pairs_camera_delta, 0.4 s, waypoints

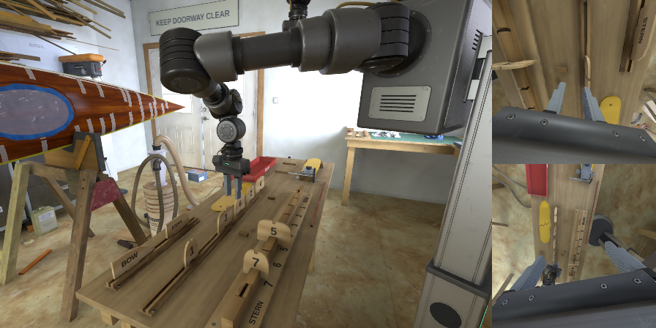R 194 -420 933, 0 96 28, 100 1 -4, 110. L -43 97 784, 0 96 27, -77 -17 62, 32. Base. Camera 455, 0 -96 -28

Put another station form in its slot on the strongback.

R: position x=-1 y=+0 z=+0 | L: position x=-30 y=+60 z=+39 rotation rx=+0.1 ry=-16.2 rz=-4.1 | base forward=+0 left=+0 turn_left=+0.0
